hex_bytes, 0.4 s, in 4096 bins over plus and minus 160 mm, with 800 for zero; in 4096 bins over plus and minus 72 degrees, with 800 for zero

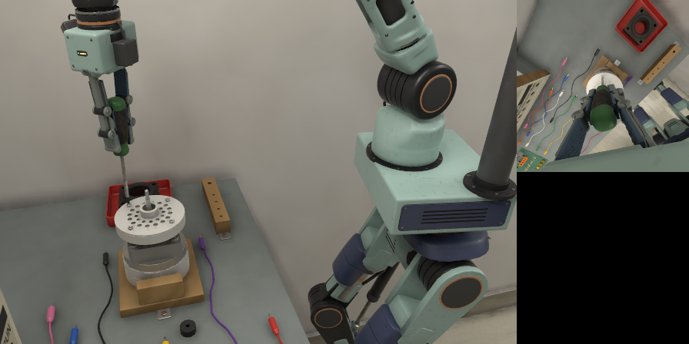R -237 344 707, 0 100 -1, 38 1 93, 26. Base. Camera 642, 0 51 86, 100 0 0

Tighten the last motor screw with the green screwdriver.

8108157FC7FC8032A9FFF800800800
